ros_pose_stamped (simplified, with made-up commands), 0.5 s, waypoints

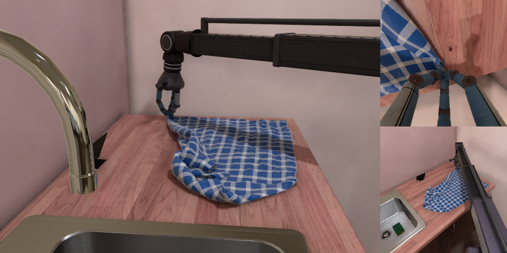R 129 -1018 31, 0 -16 -99, -7 -99 16, 1, tips 0 -9 147, 5 6 147, -6 6 147. Camera 896 -37 369, -63 -71 -30, -75 66 -1
pose: {position: {x: 0.1286, y: -1.0179, z: 0.0313}, orientation: {x: 0.996, y: -0.036, z: 0.004, w: 0.078}}
gripper: {position: 0.0008}
thumb: {thumb_x: 0.0000, thumb_y: -0.0094, thumb_z: 0.1473}
index: {index_x: 0.0052, index_y: 0.0055, index_z: 0.1472}
middle: {middle_x: -0.0057, middle_y: 0.0058, middle_z: 0.1470}

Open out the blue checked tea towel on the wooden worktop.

pose: {position: {x: 0.1286, y: -1.0180, z: 0.0227}, orientation: {x: 0.996, y: -0.036, z: 0.004, w: 0.078}}
gripper: {position: 0.0108}
thumb: {thumb_x: 0.0000, thumb_y: -0.0214, thumb_z: 0.1463}
index: {index_x: 0.0162, index_y: 0.0095, index_z: 0.1462}
middle: {middle_x: -0.0167, middle_y: 0.0098, middle_z: 0.1460}
